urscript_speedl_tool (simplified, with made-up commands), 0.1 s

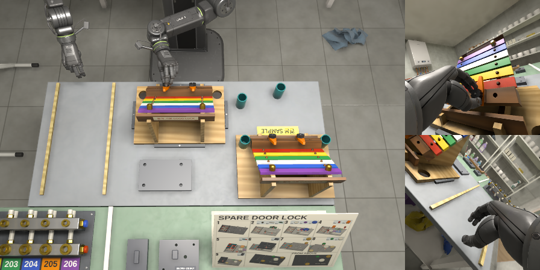R -455 1156 675, 0 100 -10, 20 -10 -97, 30, tips 13 18 104, 20 61 105, 5 61 106, -8 34 56, -18 33 50. L -131 1151 619, 1 64 -77, -53 65 54, 18, tips 12 -23 104, 20 -54 105, 5 -54 105, -9 -34 54, -18 -33 49. Base. Camera 1246, 0 94 34, 100 0 0

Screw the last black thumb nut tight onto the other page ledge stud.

right: speedl(in_tool([0.000, 0.000, 0.000, 0.00, 0.00, 0.00]), a=5)
right: rq_move(159)
right: set_thumb([0.000, 0.000, 0.000])
right: set_index([0.000, 0.000, 0.000])
right: set_middle([0.000, 0.000, 0.000])
right: set_ring([0.000, 0.000, 0.000])
right: set_little([0.000, 0.000, 0.000])
left: speedl(in_tool([0.006, 0.000, 0.006, -0.01, -0.02, 1.58]), a=5)
left: rq_move(247)
left: set_thumb([0.000, -0.010, -0.007])
left: set_index([0.000, 0.000, 0.000])
left: set_middle([0.004, 0.011, -0.002])
left: set_ring([0.000, 0.000, -0.014])
left: set_little([0.000, 0.000, 0.000])
set_base([0.000, 0.000, 0.00])
